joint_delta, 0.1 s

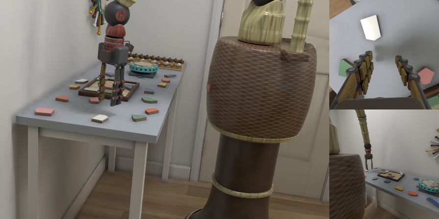R joints -15 38 23 96 -3 21 -33, 580 140 62, 3 -1 -100, 77 -64 3, 49. Torso joints 309. Base. Camera 601 1467 457, -15 -94 -30, -99 13 10

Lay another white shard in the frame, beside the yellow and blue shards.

R464535484451520539442500 B500500500
